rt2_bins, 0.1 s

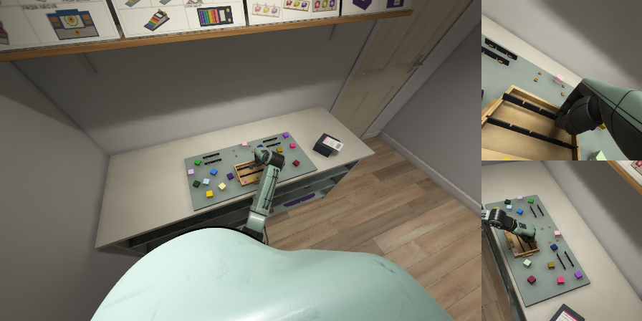R 553 -385 61, 12 -1 -99, 94 -32 12, 0, tips 19 49 148, 22 65 150, 8 54 76, -14 51 67. Base. Camera 96 -34 826, 54 -28 -79, -46 -89 0

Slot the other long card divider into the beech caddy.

0 128 128 126 128 128 128 255 128 128 128 128 128 128 128 128 128 128 128 128 128 128 128
